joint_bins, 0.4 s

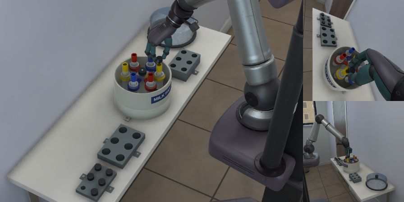R joints 12 26 -14 106 -126 -58 63, 487 -58 210, 0 0 -100, 51 86 0, 15, tips 14 31 124, 24 61 125, 6 62 125, -10 42 56, -22 42 51. Torso joints 717. Base. Camera -320 1060 1365, 43 -56 -71, -80 -60 0

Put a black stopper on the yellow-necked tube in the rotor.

128 130 129 130 132 132 122 1 128 128 128 128 128 128 128 128 128 128 128 128 128 128 128 128 128 128 128
